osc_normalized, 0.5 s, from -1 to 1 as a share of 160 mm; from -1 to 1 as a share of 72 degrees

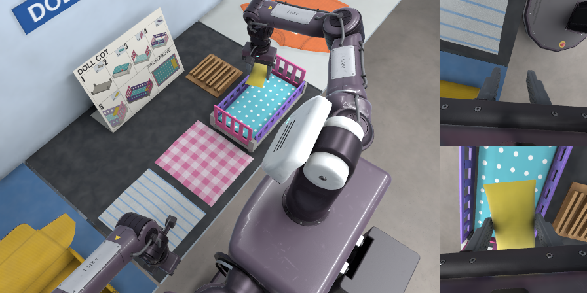R 470 -543 197, -7 -2 -100, 96 28 -7, 63. L 304 177 138, 0 0 -100, -99 -15 0, 40. Base. Camera 33 268 1203, 31 -41 -86, -79 -61 0

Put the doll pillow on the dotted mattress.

[-0.089, -0.277, -0.158, -0.024, 0.034, 0.468, 0.06, 0.000, 0.000, 0.000, 0.000, 0.000, 0.000, 0.28, 0.000, 0.000, 0.000]
